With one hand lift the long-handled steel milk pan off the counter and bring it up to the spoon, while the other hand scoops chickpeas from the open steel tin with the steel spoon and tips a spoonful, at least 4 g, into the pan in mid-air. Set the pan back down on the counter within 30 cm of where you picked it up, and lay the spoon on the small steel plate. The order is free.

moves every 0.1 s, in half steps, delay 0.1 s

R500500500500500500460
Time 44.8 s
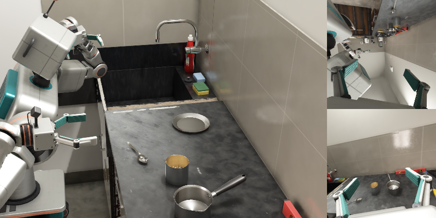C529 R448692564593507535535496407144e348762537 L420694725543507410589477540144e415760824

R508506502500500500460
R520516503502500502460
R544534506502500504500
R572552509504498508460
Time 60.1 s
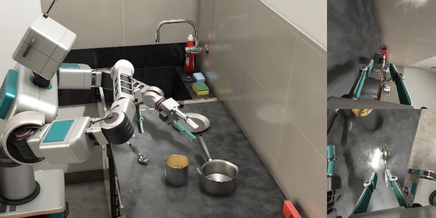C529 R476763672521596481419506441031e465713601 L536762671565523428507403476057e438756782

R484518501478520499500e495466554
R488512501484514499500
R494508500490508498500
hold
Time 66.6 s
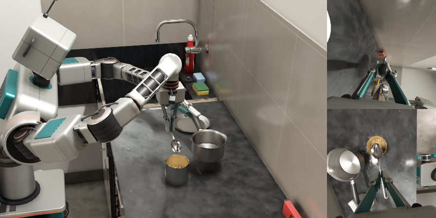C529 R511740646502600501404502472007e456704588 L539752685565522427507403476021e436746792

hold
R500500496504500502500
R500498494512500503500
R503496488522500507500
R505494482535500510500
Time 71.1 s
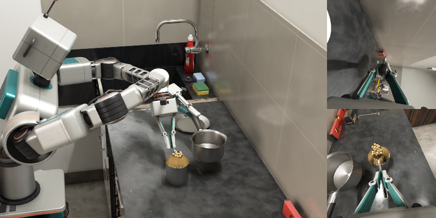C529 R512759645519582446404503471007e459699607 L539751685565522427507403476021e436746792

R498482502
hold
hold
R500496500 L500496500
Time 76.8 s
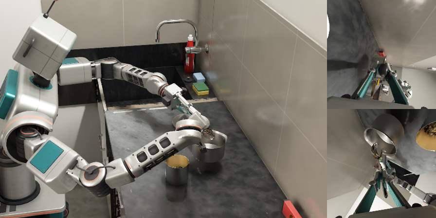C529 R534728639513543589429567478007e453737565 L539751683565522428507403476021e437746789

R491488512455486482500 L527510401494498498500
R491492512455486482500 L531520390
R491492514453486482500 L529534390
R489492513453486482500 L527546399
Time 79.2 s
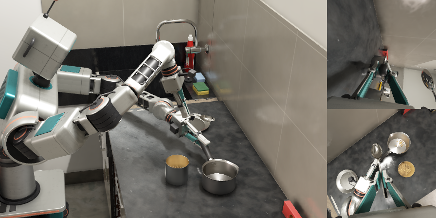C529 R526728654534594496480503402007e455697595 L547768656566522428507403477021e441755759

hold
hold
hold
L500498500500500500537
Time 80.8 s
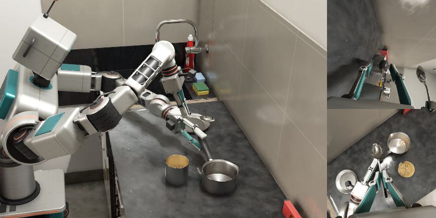C529 R526729654534594496480503402007e455697594 L542766662566522428507403477058e441754767

R499502516500498498500 L422462594
R500506536500494498500 L423458600
R501514570498490498500 L423448606
R501522602500486500500 L423446610500500500500
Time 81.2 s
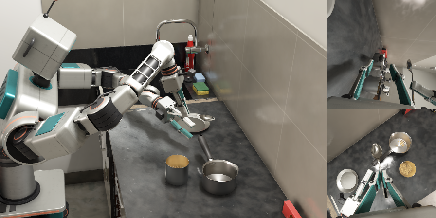C529 R526729657534594497482503402007e455697595 L531760676566522428507403477058e437757787

R500528628500484500500 L428446616500496500500
R501530642500482498500 L432452619500492500500
R501534646500482498500 L436456625500488500500e437482611
R501540646500480498500 L440462629500486500500
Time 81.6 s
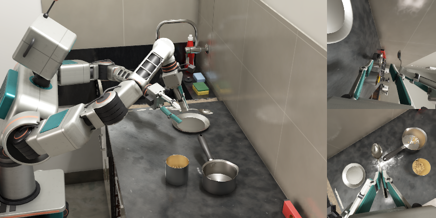C529 R526734678534594499491502400007e460699611 L518752695569522431508403478058e427755809

R501552640502480498500 L444466631500482500500
R501564636502480498500 L446470631502480502500
R502574630502480500500 L448470633502478502500
R502580626500480500500 L450470635502478500500
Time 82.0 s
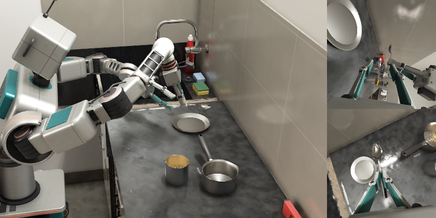C529 R526741697535594502500502400007e462702623 L511747713575522437510403478058e419754821

R500582620500482500500 L455472638500476500500
R497586610502484498500 L457474638500474500500
R496588592502488498500 L460476634500474500500e409482570
R496586574 L464478626500474500500e413478562
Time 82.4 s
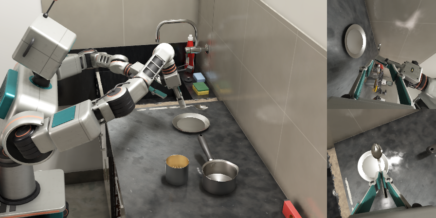C529 R526756716534594505510502401007e464711640 L503743736583522448513403480058e402752836

R495572554 L471482606500478500500e426480548
R494554536 L478486579500484500500e444486533
R495532520 L486492549
hold
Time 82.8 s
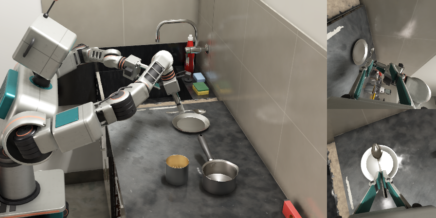C529 R525765723534594506512503401007e465717645 L499740750588521457515403481058e392749843

R500508504 L498500510500498502500
L500500502
hold
hold
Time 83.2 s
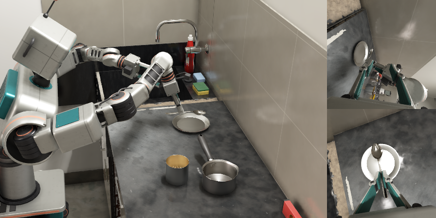C529 R525766724534594507512503401007e465718645 L498740751588522457515403481058e391749843

hold
R500508500
R500518500 L500500500
R500534500
R500548502500500502500
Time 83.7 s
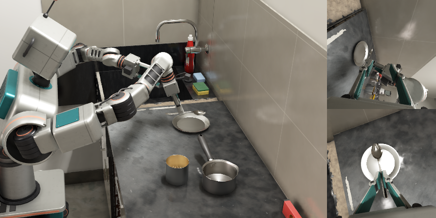C529 R525768724534594507512503401007e465719645 L498740751588522458516403481058e391749843

R500554502
R500554502
R500542502
R500530502
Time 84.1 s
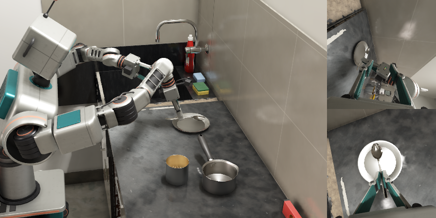C529 R525776724533594506512503401007e467723644 L498740751588522458516403481058e391749843

R500518502
R500510500500500500518
hold
hold
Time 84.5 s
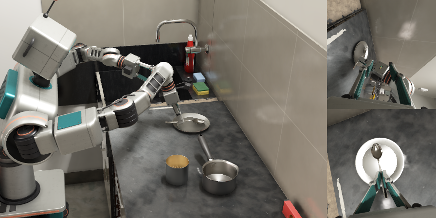C529 R525779724533594507512503401009e467725644 L498740751588522458516403481058e391749843

hold
R498498500
R498492500
R496482500
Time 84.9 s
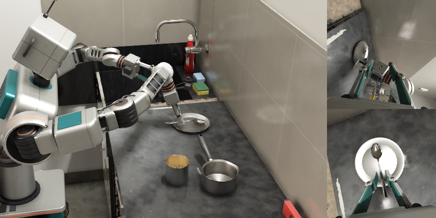C529 R525779724533594507511503401026e467725644 L498740751588522458516403481058e391749843

R492464498
R484446497500500500517
R471430489
R459418480
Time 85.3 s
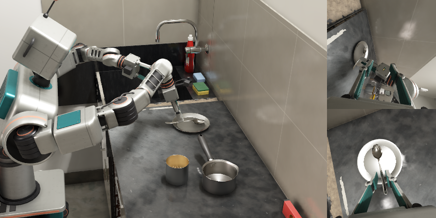C529 R523772724533594507512503401041e466720643 L498740751588522457515403481058e391749843

R446410469
R436404459
R430404455
R430408455
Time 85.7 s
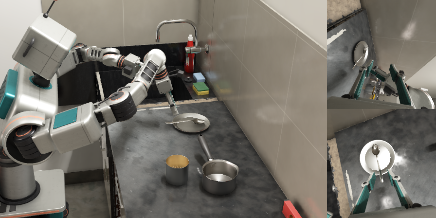C529 R514758719534594507512503401043e465711635 L498740751588522457515403481058e391749843

R442426463
R457446472
R473468483
hold
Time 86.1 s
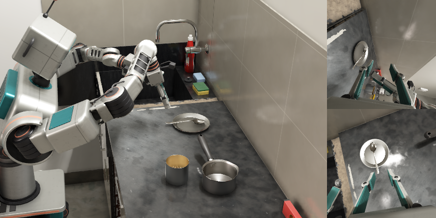C529 R507749714534594507512503401043e463705630 L498740751588522457515403481058e391749843

hold
hold
hold
hold
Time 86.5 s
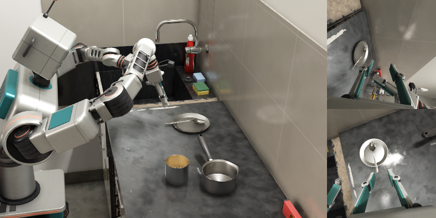C529 R506747713533594507511503401043e462703629 L498740751588522457516403481058e391749843

hold
hold
hold
hold
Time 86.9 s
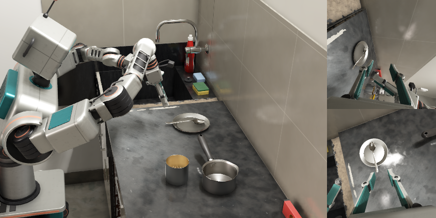C529 R506747713533594506511503401043e462703629 L498740751588522457515403481058e391749843

hold
hold
hold
hold
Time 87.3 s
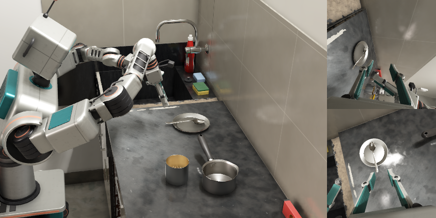C529 R506747713533594506511503401043e462703629 L498740751588522457516403481058e391749843

done
